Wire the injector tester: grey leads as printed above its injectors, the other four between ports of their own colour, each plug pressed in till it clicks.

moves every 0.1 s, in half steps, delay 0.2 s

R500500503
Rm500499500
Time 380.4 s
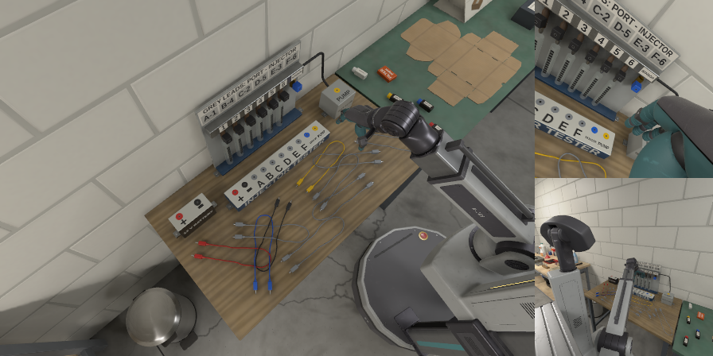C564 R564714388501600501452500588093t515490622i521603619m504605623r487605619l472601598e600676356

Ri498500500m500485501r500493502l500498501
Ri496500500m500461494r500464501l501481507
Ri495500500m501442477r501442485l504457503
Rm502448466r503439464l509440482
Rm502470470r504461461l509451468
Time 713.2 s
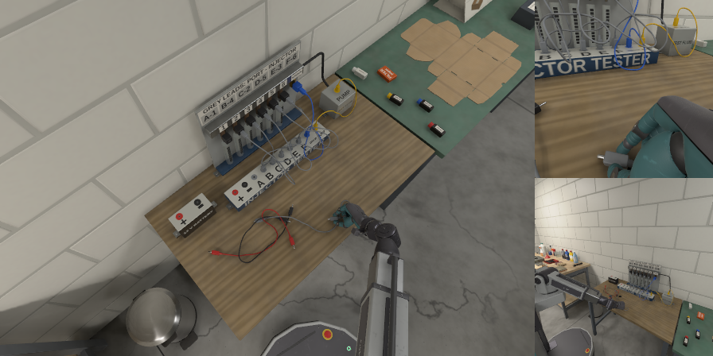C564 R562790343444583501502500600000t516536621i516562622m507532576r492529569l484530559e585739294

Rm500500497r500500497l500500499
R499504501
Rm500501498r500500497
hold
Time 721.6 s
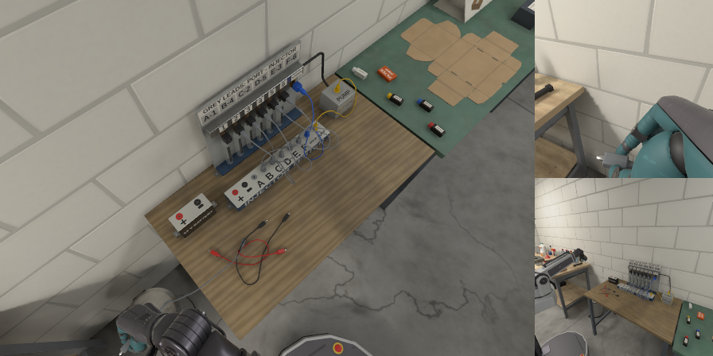C564 R421701245463582457427503569000t514536622i516559622m507532570r492528564l483531556e482666236

R562560540479526467500
R562562540480540463500
R557560537483548463500
R552556535486552466500t504520491i503483494
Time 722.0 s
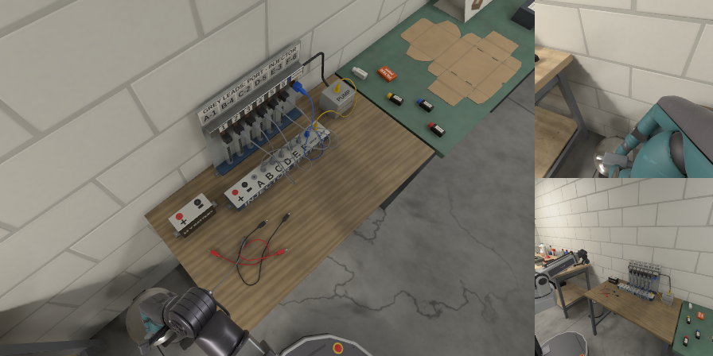C564 R432711251476581447436528572000t514536622i516559622m507532570r492528564l483531556e483669244

R549554533490556467500
R545554531496558470500
R542554528500558475500
R540554528504558476500
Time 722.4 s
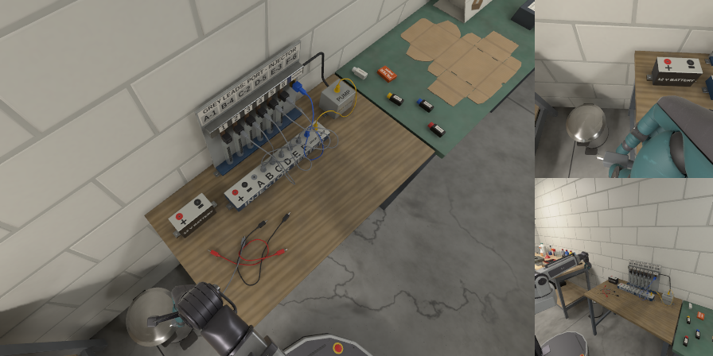C564 R443723258476581447475548584000t514537621i516560622m507532570r492528564l483531556e484674246

R537556528508558475500t504518493i503480494
R533558530511558475500
R525560528517558477500
R521564530521556479500
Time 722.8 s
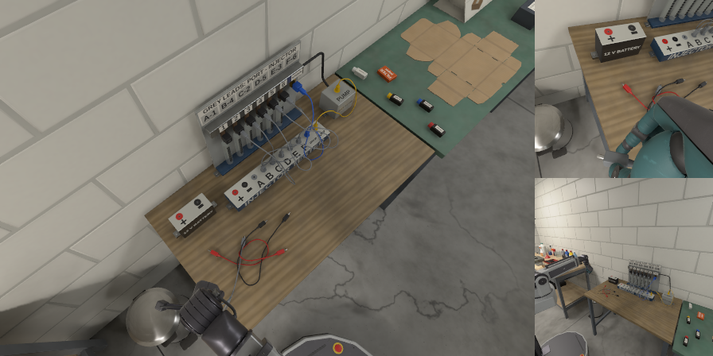C564 R450733264471586457515548587000t514537621i516561622m507532570r492528564l483531556e483681243

R516568530528554486500t502520491i503483494
R510574533537552492500
R503582537542544500500
R494590540548538508500
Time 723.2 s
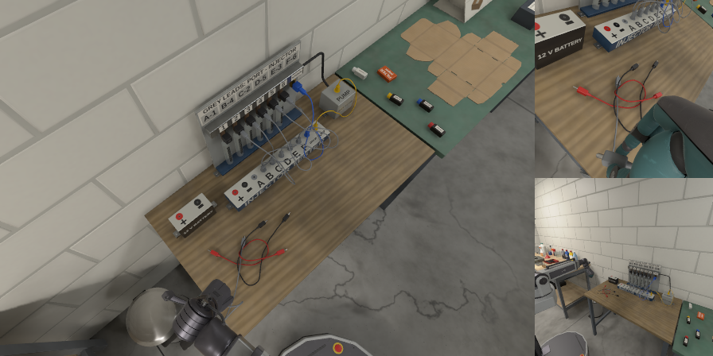C564 R456749271471595485559530575000t516536622i516559622m507532570r492528564l483531556e477692241

R482596544548534511500
R470600549545530511500
R463594551535524507500
R465584547524520501500
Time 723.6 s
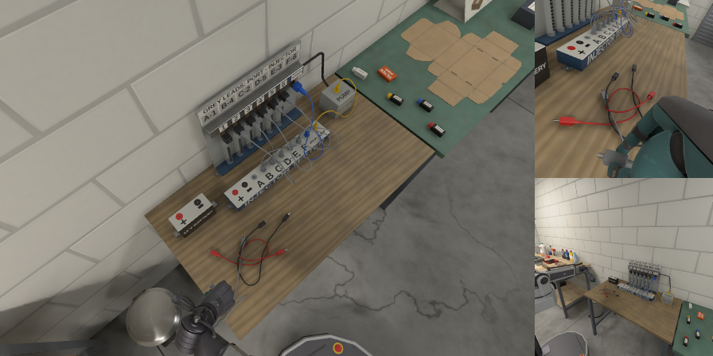C564 R455767280469592525579510561000t516537621i516561622m507532570r492528564l483531556e471713236

R473570538511514497500
R482556530503506497500
R492540520497502497500
R497528508497500497500
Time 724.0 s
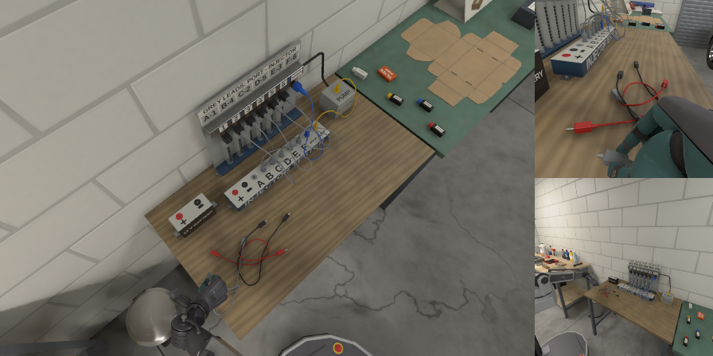C564 R448785290473585545587501550000t516537621i516561622m507532570r492528564l483531556e460734239

R497514503
R499504501
Rt500516493i503479493
hold
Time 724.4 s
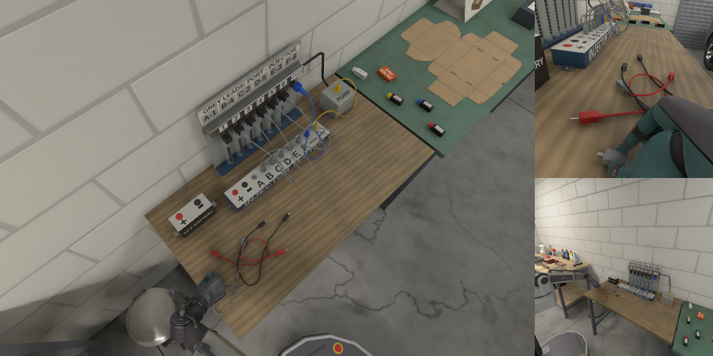C564 R447791293474586545587500549000t517538621i516561622m507532570r492528564l483531556e457739242

Rt500514494i503481494
Rt500507498i501491498r500500499
Rt500499500i500501500r500500501
Rr499500500
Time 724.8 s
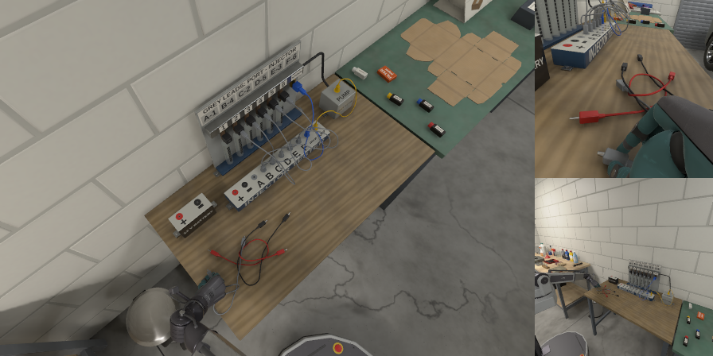C564 R447791293474586545587500549000t517538621i516562622m507532570r492528564l483531556e457739242

Rt500499500r500500499
Rt500499500i500501500r500500499
Rt500498500i500502500
Rt500496500i500504500
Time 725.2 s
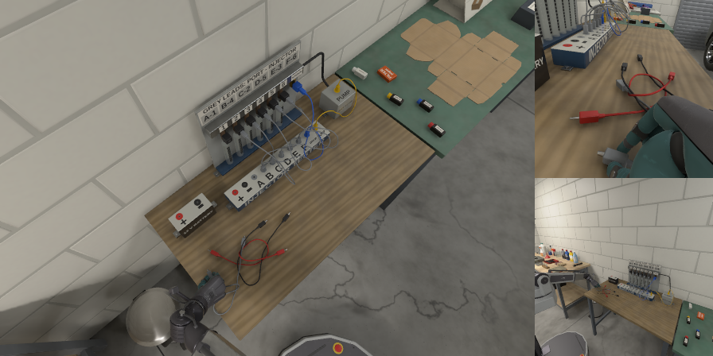C564 R447791293474586545587500549000t517537621i516563622m507532570r492528565l483530557e457739242

Rt499496500i500505500
Rt499496500
hold
R500500503i499504501
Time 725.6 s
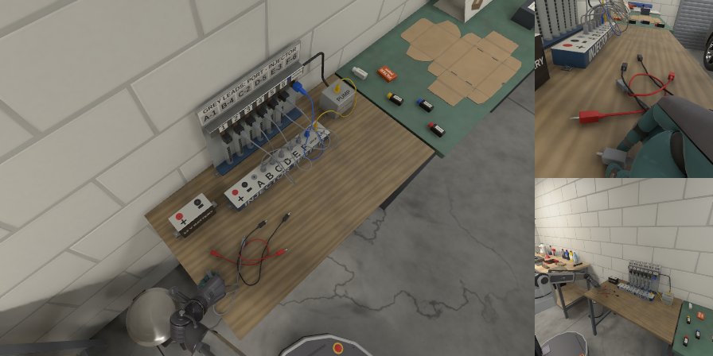C564 R447791293475586545587500549000t517534620i516565622m507532570r492528565l483530557e457739242

R500496503t498492502i499508501m499504517r499503513l499502514
R501486501t498493502i499503501
R501476501
R503464506500498500500i500497500m500501503l500501503
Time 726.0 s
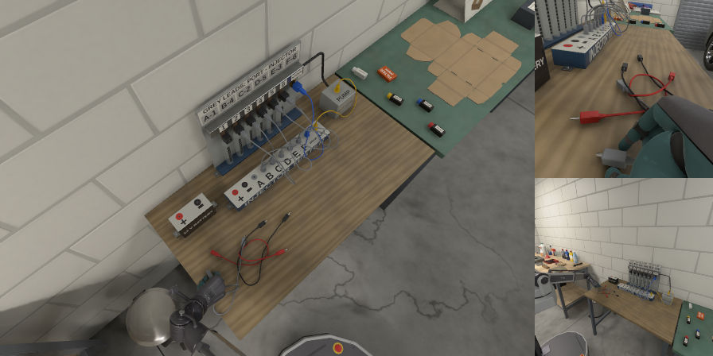C564 R447790293474586545587500549008t516529621i515571623m506533579r492529572l483531563e457739242

R508454511500494500500m500501501l500500502
R520452523500480500500l500500501
R530456533500462503500
R541464538501446504500
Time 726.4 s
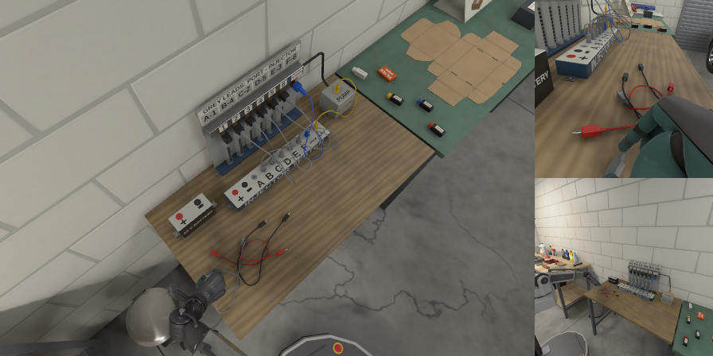C564 R448784294474586544586500551012t515526622i515569623m506536586r491531578l482532570e458733243

R548472540501440504500
R552480541503436503500
R554484540501436504500
R554488537501442504500
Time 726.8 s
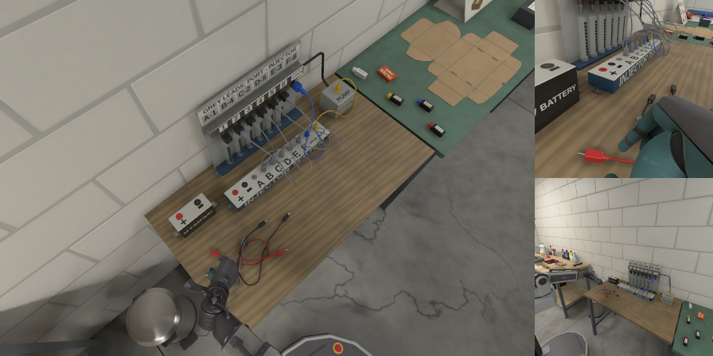C564 R455776300459585532563502577012t515525622i515569623m506537587r491531578l482532570e478725246

R551490531503448503500
R548494528503452503500
R549496527503456503500
R552496527503458503500
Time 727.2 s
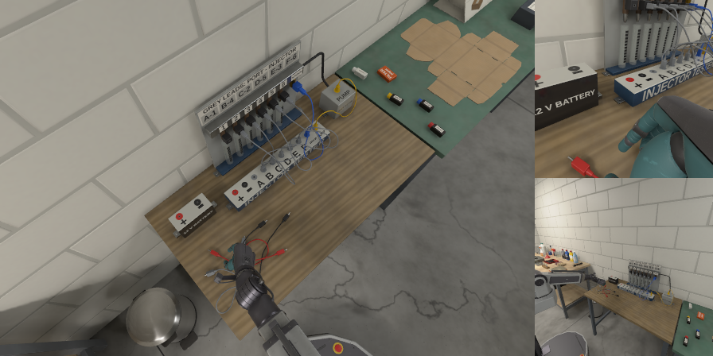C564 R466773307447584510522502598012t515525622i515569623m506537587r491531578l482532570e501723255

R554496525500456503500
R568498528500448503500
R585502531503442503500
R603504530504450504500
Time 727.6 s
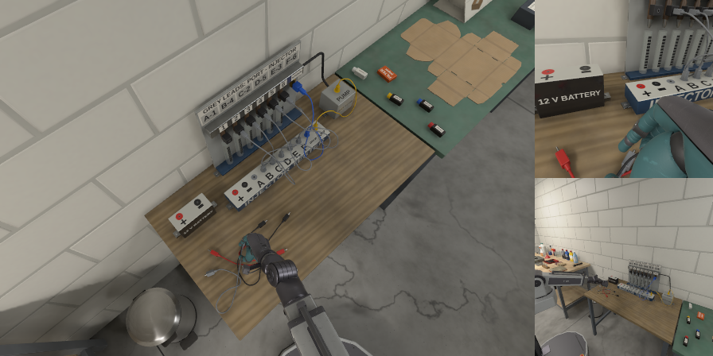C564 R477772312445583493490502600012t515525622i515569623m506537587r491531578l482532570e518723265

R615508524503466503500
R613518514501482501500
R605524509
R586530501
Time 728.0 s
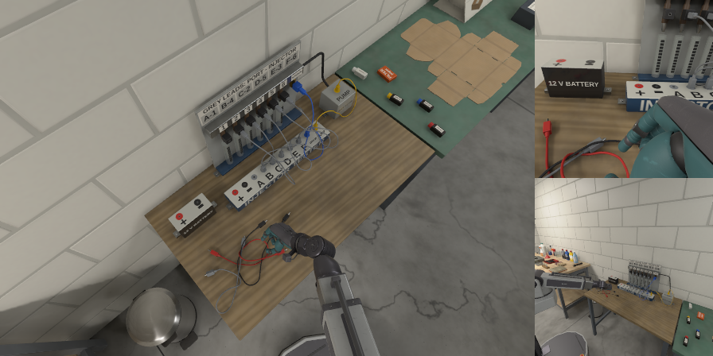C564 R500774317447582478461500592012t515525622i515569623m506537587r491531578l482532570e540725280

R566534499
R541534499
R520530500
R507520501
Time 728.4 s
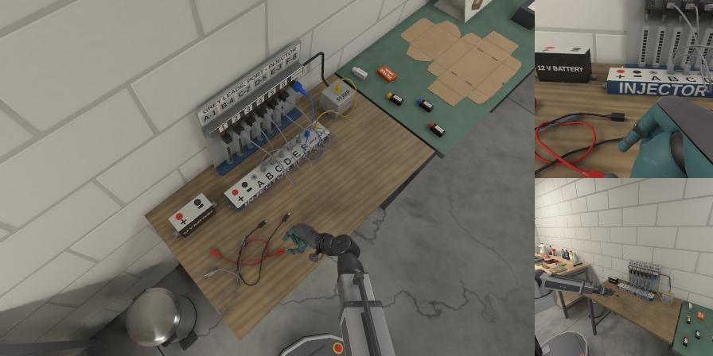C564 R515779317447582477459499591012t515525622i515569623m506537587r491531578l482532570e556730281

hold
hold
hold
hold
hold
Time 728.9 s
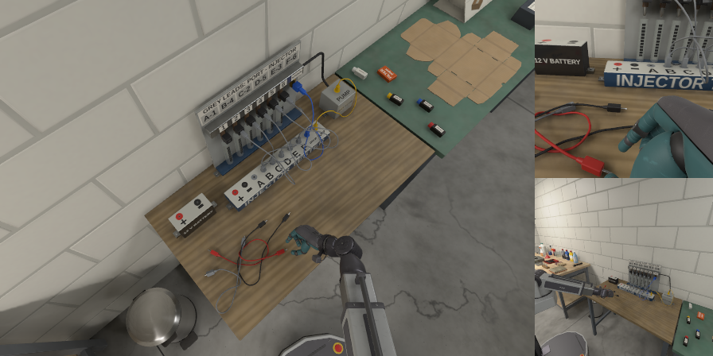C564 R518783317448582477459500591012t515525622i515569623m506537587r491531578l482532570e559734281

R497500500
hold
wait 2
R489504494497500503500t500502499i500499500
R477510489494500508500t501508498i501494499m500499498r500500498l501500499
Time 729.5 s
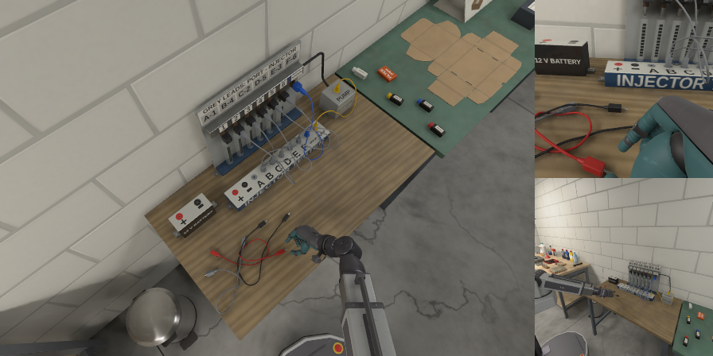C564 R518783316448582477459500591012t515525622i515569623m506537587r491531578l482532570e558733281

R473520487493498513500t500502500i500499500m500499500r500500499l501501500
R475528489494498514500t500504499i500496499m500499499l501500500
R482528493t501508497i501491498m500499497r500499496l501500498
R490526496499500504500t500498500i500502500m500501500r500500501l500500501
